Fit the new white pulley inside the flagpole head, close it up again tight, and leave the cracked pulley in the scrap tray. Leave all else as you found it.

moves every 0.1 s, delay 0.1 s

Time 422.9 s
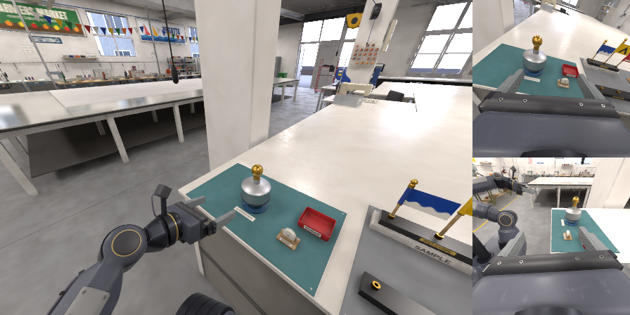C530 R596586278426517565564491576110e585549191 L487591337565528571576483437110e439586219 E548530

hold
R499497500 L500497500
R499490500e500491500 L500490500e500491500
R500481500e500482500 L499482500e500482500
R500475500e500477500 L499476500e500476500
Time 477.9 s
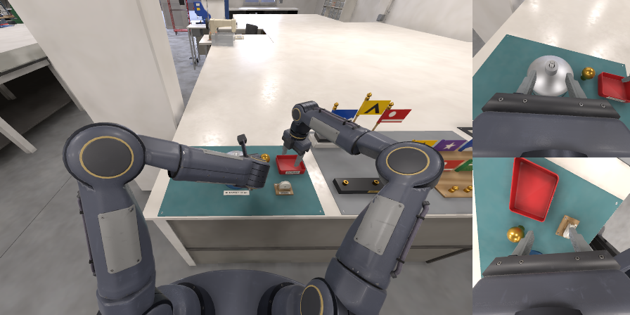C545 R559635380500600500546500411072e588568307 L501622369482557580598500522060e449548298 E500545

L494518524
L495517524
L496512516
L496507509
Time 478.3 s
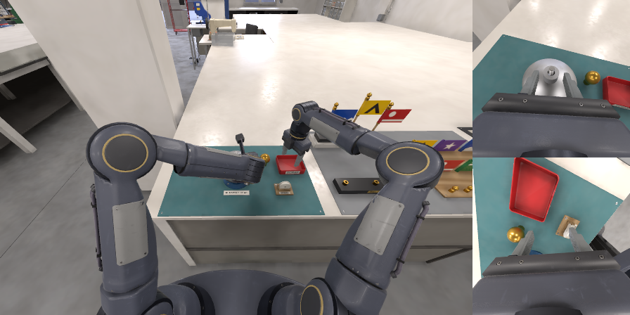C545 R559635380500600500546500411072e588568307 L499629379482557580598500522050e451552305 E500545

L498502503
hold
hold
L499499499500500500460
L499499499500500500460
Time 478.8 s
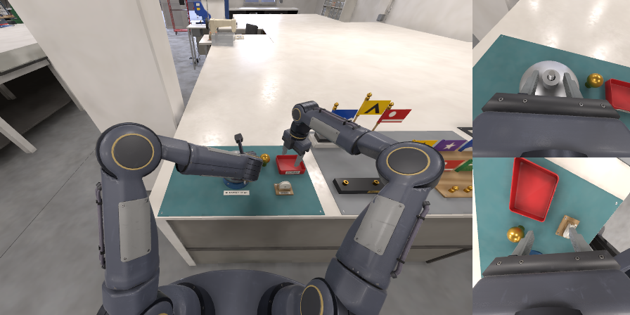C545 R559635380500600500546500411072e588568307 L499630381482557580598500522050e451553305 E500545

L499499499500500500460
hold
hold
L500499499500500500462
hold
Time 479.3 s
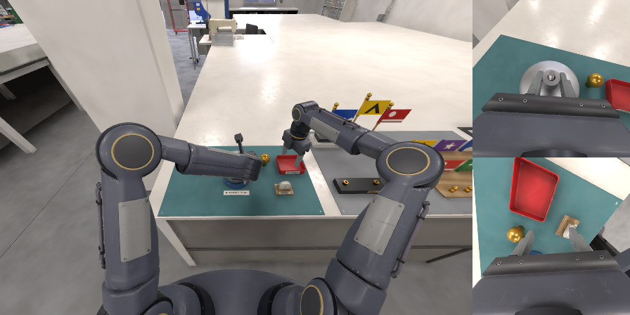C545 R559635380500600500546500411072e588568307 L499630381482557580598500522033e451553305 E500545

hold
hold
L499499499
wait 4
R499499499500521500500 L499489499
R499499499500541500500 L499479499
R499498499500552500500e494495501 L499469499
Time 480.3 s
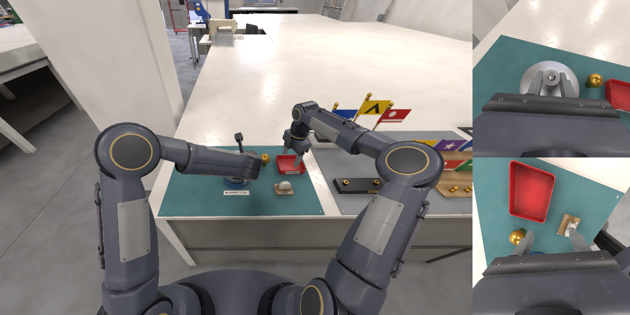C545 R559636380500600500519500402072e587567306 L499627381482558580598500522033e450552304 E500545

R499498498500552500500 L499465498
R500499499500553500500 L500455499
R499499499500552500500 L500449499
R499499499500552500500 L498445499
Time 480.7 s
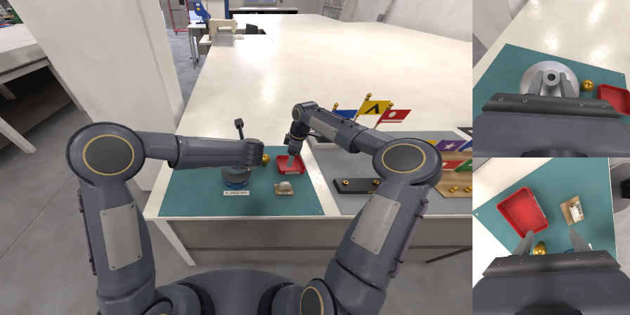C545 R559636380500600500456500410072e585565306 L499613381482557580598500521033e447549300 E500545

R499499498500552500500 L493449500
R499499499500552500500e493497500 L478464503
R499499499500552499500 L461482507
R499499499500553499500 L448495510
